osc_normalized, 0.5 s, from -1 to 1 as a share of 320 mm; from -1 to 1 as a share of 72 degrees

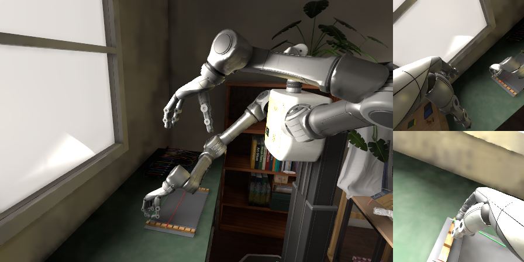R 670 147 42, 6 29 -95, 98 -21 0, 0, tips 18 42 122, 19 58 123, 7 48 70, -11 46 62. L 482 381 548, 0 0 -100, -94 34 0, 104, tips 9 10 133, 25 -112 135, 6 -113 135, -11 -113 131. Base. Camera 451 1007 718, 2 -96 -29, -100 -3 2

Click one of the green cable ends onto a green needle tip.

[0.147, -0.034, 0.292, 0.030, -0.056, -0.001, 1.00, 0.000, 0.000, 0.000, 0.000, 0.000, 0.000, 0.000, 0.000, 0.000, 0.000, 0.000, 0.000, 0.000, 0.000, 0.000, 0.000, 0.000, 0.000, -1.00, 0.000, 0.000, 0.000, 0.000, 0.000, 0.000, 0.000, 0.000, 0.000, 0.000, 0.000, 0.000, 0.000, 0.000, 0.000]
